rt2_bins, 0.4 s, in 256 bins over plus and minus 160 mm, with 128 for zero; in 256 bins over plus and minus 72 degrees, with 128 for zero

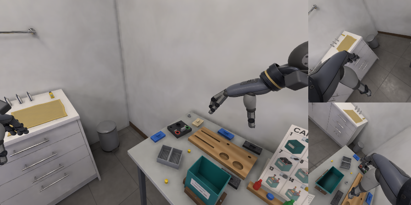R 385 -371 384, -1 0 -100, 85 52 -1, 96, tips 15 -12 123, 21 106 124, 4 106 125, -13 107 122, -28 104 102. L 542 282 326, 0 0 -100, -100 0 0, 96, tips 15 12 123, 21 -106 124, 4 -106 125, -13 -107 122, -28 -104 102. Base. Head -19 31. Camera 136 -29 642, 81 -28 -51, -32 -95 0

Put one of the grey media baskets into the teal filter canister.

0 128 127 128 128 128 128 0 128 128 128 128 128 128 128 128 128 128 128 128 128 128 128 129 127 128 128 128 128 0 128 128 128 128 128 128 128 128 128 128 128 128 128 128 128 128 128 105 128 128
